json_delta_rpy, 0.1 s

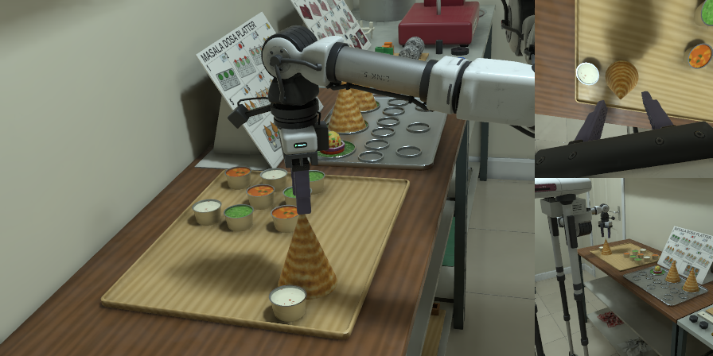R 575 325 157, 1 0 -100, 38 -92 1, 56. Base. Camera 267 1252 631, 33 -85 -41, -94 -32 -10

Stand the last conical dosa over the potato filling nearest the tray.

{}
